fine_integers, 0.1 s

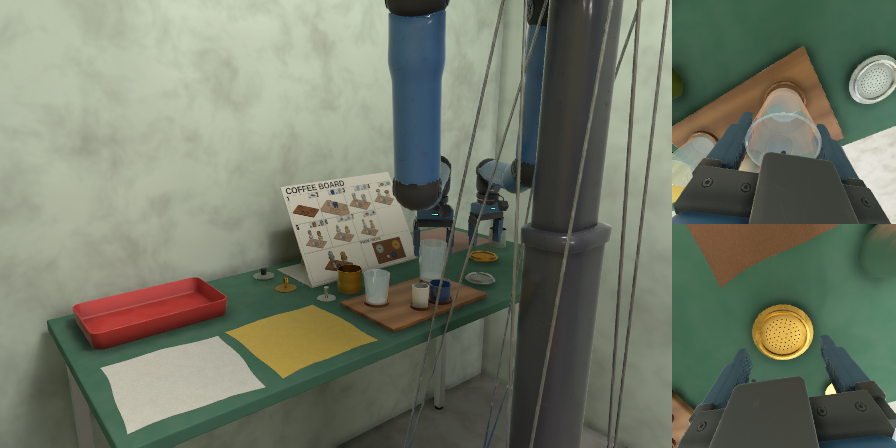R 371 -415 65, 0 0 -100, -19 -98 0, 88. L 299 -92 111, 0 1 -100, -65 -76 -1, 77. Base. Camera -635 949 552, 77 -59 -26, -61 -79 -1
37130,-41484,6467,-31273,2923,-50,8766,29885,-9201,11090,-29390,10869,2,7668,0,0,0

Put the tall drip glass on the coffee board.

37117,-41470,6473,-31273,2923,-51,8766,29898,-9209,10914,-29388,10868,1,7091,1,-16,-2
